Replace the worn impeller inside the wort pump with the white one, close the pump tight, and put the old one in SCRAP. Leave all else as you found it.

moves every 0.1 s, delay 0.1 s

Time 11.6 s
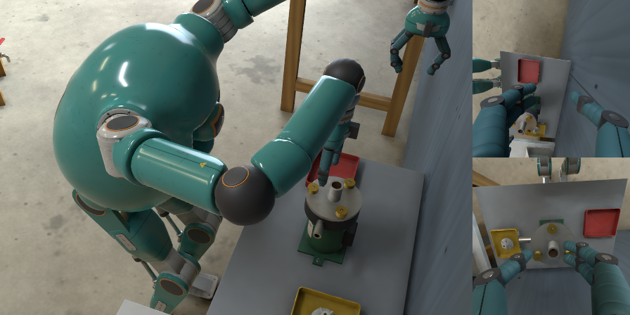C547 R547711442500600501533499594046t500463646i512526647m488526647e503663382 L600685496499600500599500483051t500538646i512469647m488469647e555649553

Rt500504499i500495499m500495499 L512493495500474500500t500497500i500501500m500501500
Rt500514495i500487496m500487496 L508495497500482499500t500493499i500504499m500504499
Rt500505499i500497499m500497499 L504497498501491499500t500498500i500497500m500497500
Rt500514497i500492498m500492498 L501499499t500499500
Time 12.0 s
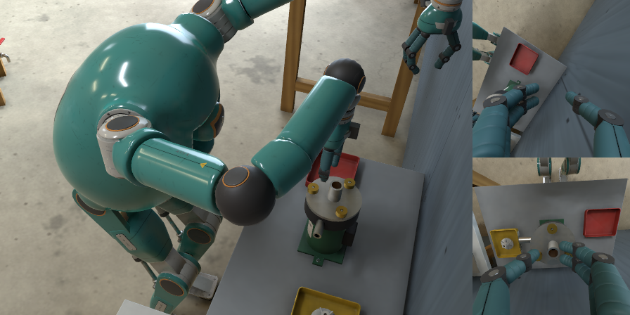C547 R547711442500600501533499594024t500476644i512518645m488518645e503663382 L605682494500600500598500518038t500530645i512474646m488474646e555648545

Rt500497502i500507502m500507502
Rt500496502
hold
hold
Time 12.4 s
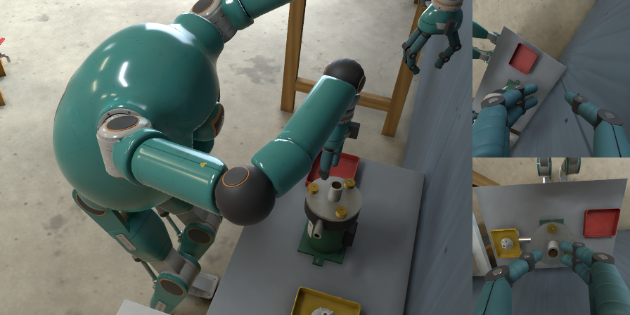C547 R547711442500600501533499594028t500477645i512522646m488522646e503663382 L605682494500600500598500519041t500530645i512471646m488471646e555648544

Ri500501500m500501500
hold
R499501500
R495505503
R491511505
R489523506
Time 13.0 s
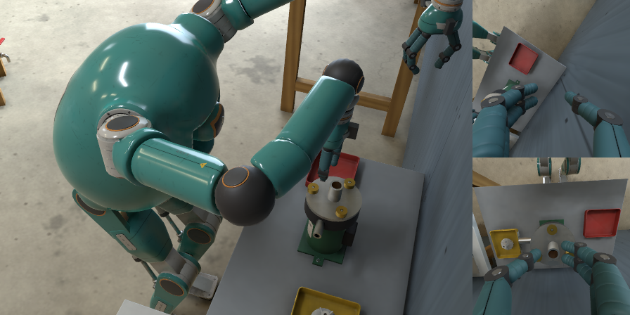C547 R546711442500600501533499594031t500476645i512523646m488523646e503663382 L605682494500600500598500519041t500530645i512471646m488471646e555648544

R490532506
R494531504
R498526501
R499520500
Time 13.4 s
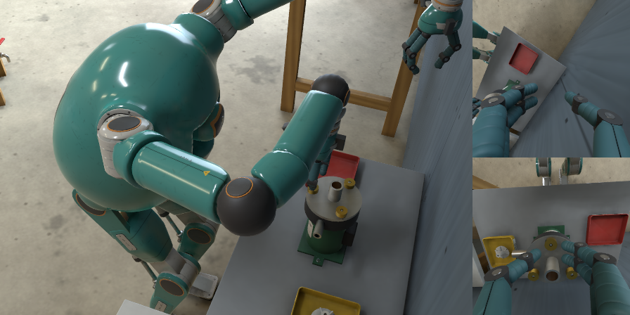C547 R542723445500600500533500594031t500476645i512523646m488523646e504668381 L605682494500600500598500519041t500530645i512471646m488471646e555648544

R500514500
R500507500
hold
hold
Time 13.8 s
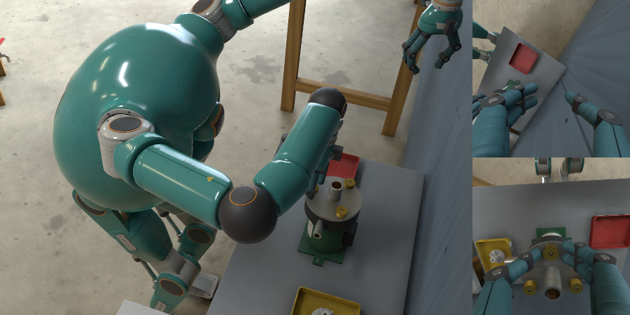C547 R542729445500600501533499594031t500476645i512523646m488523646e504671380 L605682494500600500598500519041t500530645i512471646m488471646e555648544

R500499500499500500500
hold
hold
hold
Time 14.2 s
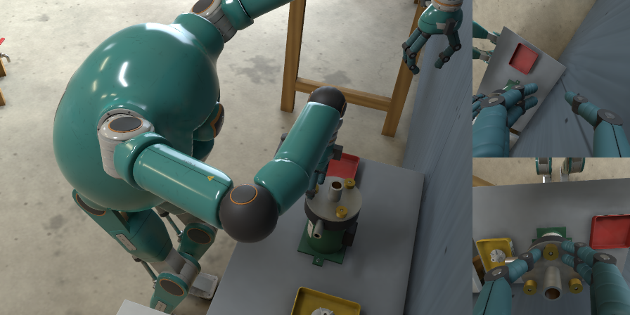C547 R542729445500600500533500594031t500476645i512523646m488523646e505671380 L605682494500600500598500519041t500530645i512471646m488471646e555648544

R495499501500517500500e497493499
R490499503501533499500
R493499509501540499500
R500500515500540500500
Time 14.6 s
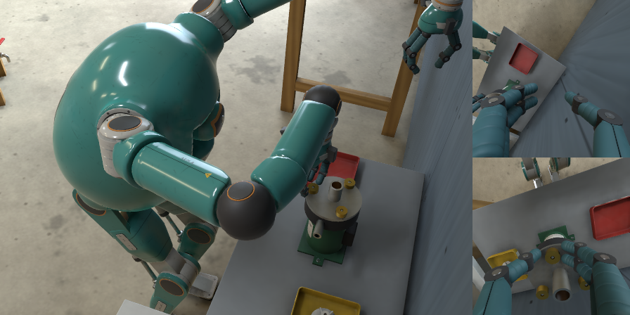C547 R539729446501600500561499579031t500476645i512523646m488523646e503669380 L605682494500600500598500519041t500530645i512471646m488471646e555647544

R509500515500540500500e512493515
R515500511500537500500e510494514
R514500501501524500500e505498507
R509500493501504500500e499501498
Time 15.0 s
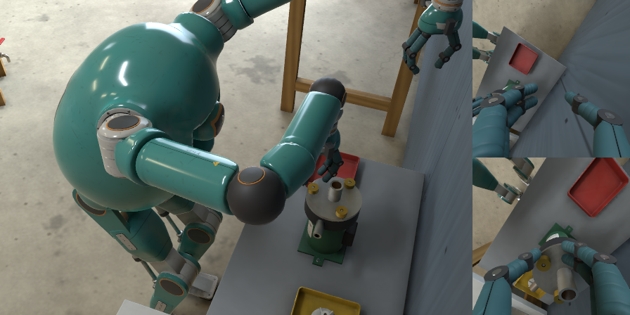C547 R544729451500600500594500535031t500476645i512523646m488523646e507667385 L605682494500600500598500519041t500530645i512471646m488471646e555647544

R500500491500477500500e496503494
R494500493499453500500e496505493
R497500492499443499500e497507493
R502500493500440500500t500503499e498509494 Le498497501
